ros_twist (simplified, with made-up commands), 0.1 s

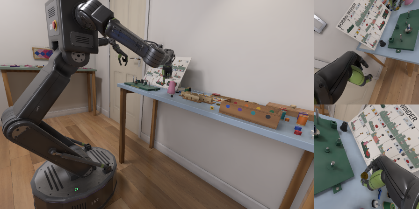R 561 -229 864, 0 0 -100, 79 62 0, 11, tips 15 28 124, 15 64 125, 7 45 63, -10 42 57, -22 41 51. L 524 261 955, 1 0 -100, -77 64 0, 13, tips 15 -27 124, 15 -67 125, 6 -44 74, -10 -41 66, -21 -40 60. Base. Camera -280 -934 1005, 72 64 -28, 68 -72 9

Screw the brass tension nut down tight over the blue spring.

right_twist: {linear: {x: -0.123, y: 0.251, z: 0.073}, angular: {x: -0.02, y: -0.02, z: 0.69}}
right_gripper: {position: 0.000}
right_thumb: {thumb_x: 0.000, thumb_y: 0.000, thumb_z: 0.000}
right_index: {index_x: 0.000, index_y: 0.000, index_z: 0.000}
right_middle: {middle_x: 0.000, middle_y: 0.000, middle_z: 0.000}
right_ring: {ring_x: 0.000, ring_y: 0.000, ring_z: 0.000}
right_little: {little_x: 0.000, little_y: 0.000, little_z: 0.000}
left_twist: {linear: {x: 0.000, y: 0.000, z: 0.000}, angular: {x: 0.00, y: 0.00, z: 0.00}}
left_gripper: {position: 0.012}
left_thumb: {thumb_x: 0.000, thumb_y: 0.000, thumb_z: 0.000}
left_index: {index_x: 0.000, index_y: 0.000, index_z: 0.000}
left_middle: {middle_x: 0.000, middle_y: 0.000, middle_z: 0.000}
left_ring: {ring_x: 0.000, ring_y: 0.000, ring_z: 0.000}
left_little: {little_x: 0.000, little_y: 0.000, little_z: 0.000}
cmd_vel: {linear: {x: 0.000, y: 0.000}, angular: {z: 0.00}}
